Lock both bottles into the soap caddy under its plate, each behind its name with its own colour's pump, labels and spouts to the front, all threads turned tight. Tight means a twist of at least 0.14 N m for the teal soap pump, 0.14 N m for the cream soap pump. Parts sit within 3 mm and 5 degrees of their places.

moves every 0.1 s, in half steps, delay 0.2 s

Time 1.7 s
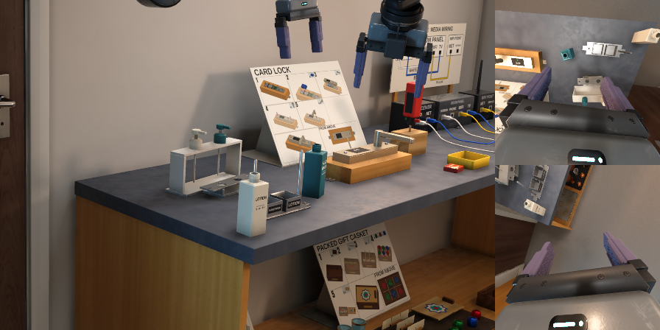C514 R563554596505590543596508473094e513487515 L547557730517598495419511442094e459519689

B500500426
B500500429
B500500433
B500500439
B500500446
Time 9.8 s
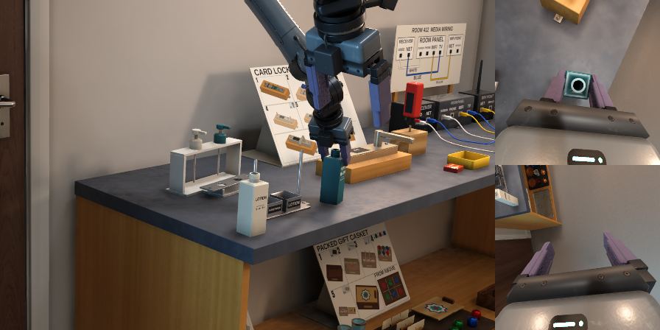C514 R540554543523590537574508434094e456487490 L562616742525583550589500455046e490504722

L471432443500510500500
L456454418500514500500
L449478406500516500500
L447492398500518502500
L447496396500518502500
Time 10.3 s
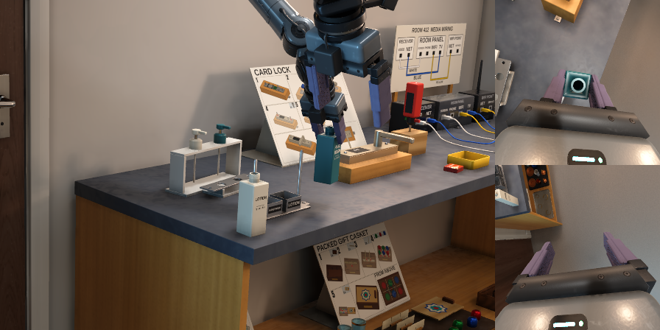C514 R540554543523590537574508434094e457487490 L554604726530583547584499446046e482496735

L445496396500516500500
L442498403500516500500
L436504434500516500500
L429510473500512500500
L428514516500506500500
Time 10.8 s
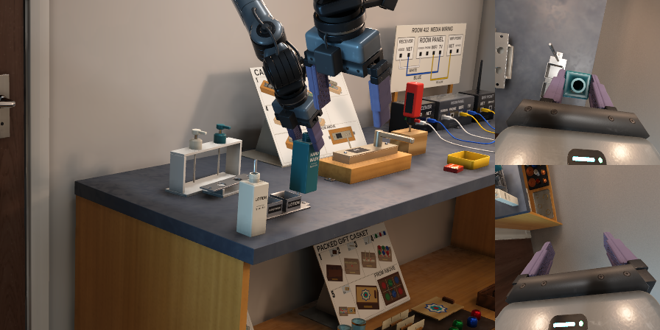C514 R540554543523590537574508434094e457487490 L538604700537583542575500433046e482497734

L435516544
L452518545
L469516531
L485512512
L495508503
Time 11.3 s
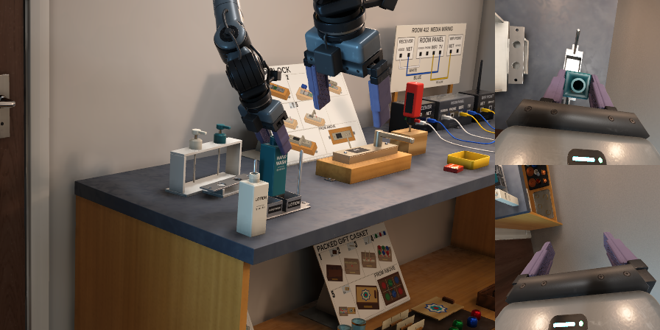C514 R540554543523590537574508434094e456487490 L522608708538583541573500431046e481492739

L500506500
hold
hold
hold
L498508500500502500500
L498518500
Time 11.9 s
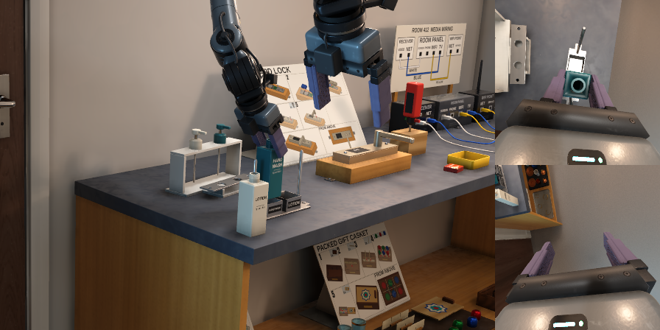C514 R540554543523590537574508434094e456487490 L522609708538583541573500431046e481493738

L498522500
L500522500
L502524500
L502524500
L500522500
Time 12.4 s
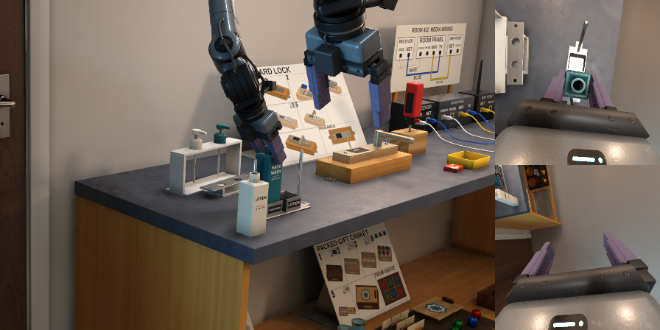C514 R540554543523590537574508434094e457487490 L521615708539583540572500431046e481497735

L500518500
L500510500
L500504500
hold
hold
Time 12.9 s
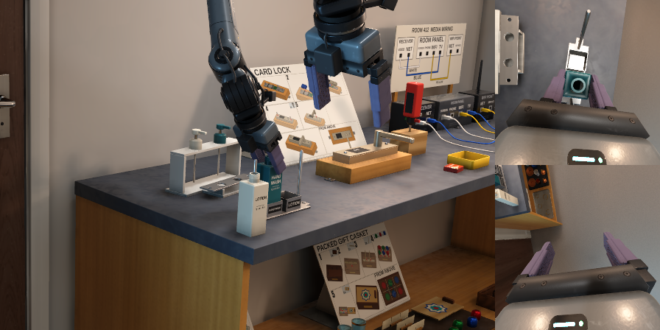C514 R540554543523590537574508434094e457487490 L521619708539583540572500431046e480499733

L500500500
hold
hold
L500500500500500500517
hold
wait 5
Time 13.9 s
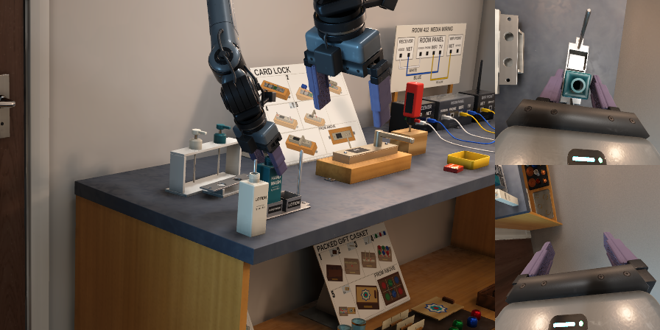C514 R540554543523590537574508434094e456487490 L521619708539583540572500431063e480499733

hold
L492474494
L485446483
L478430469498502500500
L473428449496502501500
L471450421497502503500
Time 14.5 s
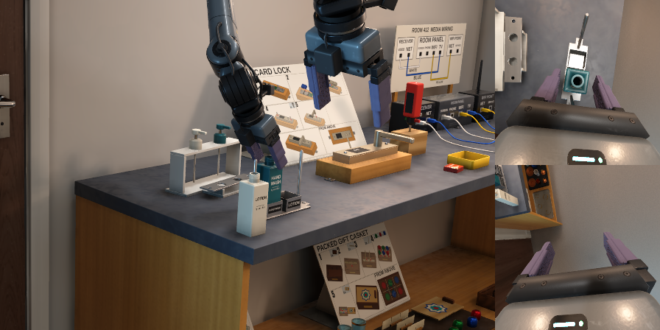C514 R540554543523590537574508434094e456487490 L519612706539583540572500431063e481494737

L472480398495504505508
L471504386494504508500
L473516393494504508500
L480520421495504505500
L490520451497502503500
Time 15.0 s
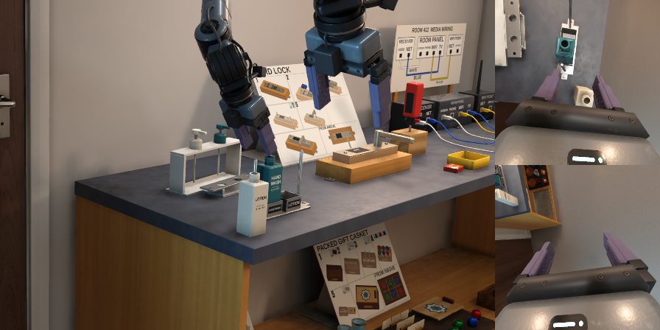C514 R540554543523590537574508434094e457487490 L511605678535587534569500428071e483501730

L496514478
L498508490
L500504498
L500502500
L500502500
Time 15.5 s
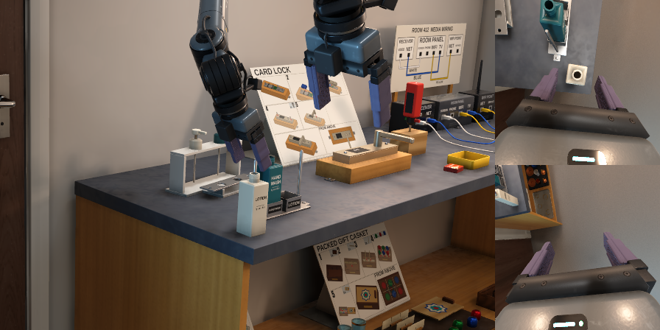C514 R540554543523590537574508434094e457487490 L509608671534588532569500427071e483505724

hold
hold
hold
L503516503
L508534508499500502500
L510542508
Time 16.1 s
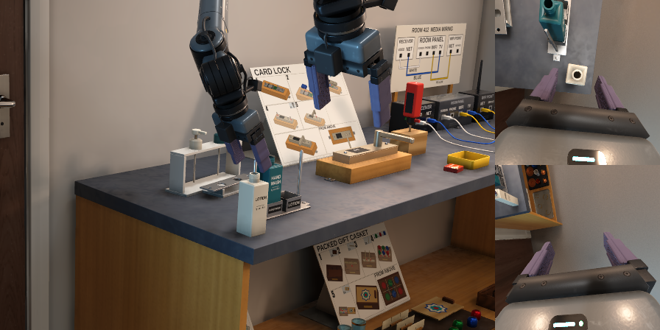C514 R540554543523590537574508434094e456487490 L509609671534588532569500427071e483506724

L509542510500500500500
L508538506
L506530507500500500460e488512486
L505518503500500500460
L500508502500500500460
